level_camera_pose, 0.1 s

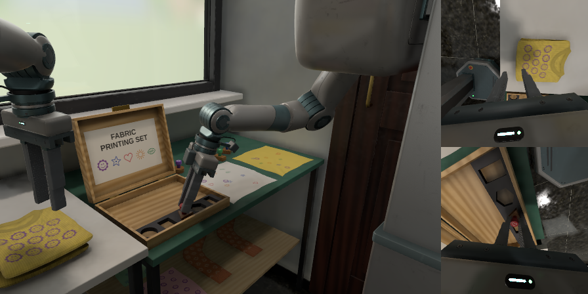R -87 452 793, -31 94 -11, 33 0 -94, 22. L -311 300 538, 1 100 0, -87 0 49, 40. Base. Camera 502, 1 33 94, 100 -3 0
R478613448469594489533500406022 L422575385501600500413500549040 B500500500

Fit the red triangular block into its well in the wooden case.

R478613448468594489533500406014 L422575384500600500413500549040
